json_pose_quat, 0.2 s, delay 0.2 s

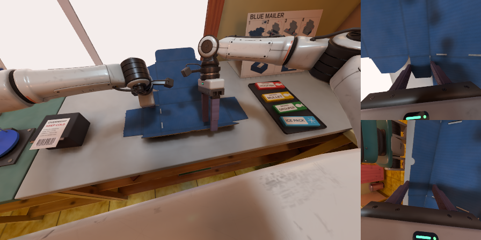R 375 -191 40, -53 4 -84, 84 -5 -53, 79. L 573 19 37, 55 -4 -83, -83 1 -55, 65. Base. Head -14 54. Camera 138 -17 429, 57 -14 -81, -23 -97 0
{"right": {"position": [0.375, -0.191, 0.040], "rotation": [0.206, -0.701, -0.657, 0.188], "gripper": 0.079}, "left": {"position": [0.573, 0.019, 0.037], "rotation": [0.191, -0.670, 0.684, -0.216], "gripper": 0.065}, "base": [0.000, 0.000, 0.000], "head": [-0.237, 0.942]}

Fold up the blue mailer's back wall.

{"right": {"position": [0.381, -0.191, 0.033], "rotation": [0.266, -0.685, -0.634, 0.242], "gripper": 0.092}, "left": {"position": [0.566, 0.016, 0.031], "rotation": [0.240, -0.648, 0.669, -0.274], "gripper": 0.062}, "head": [-0.239, 0.941]}
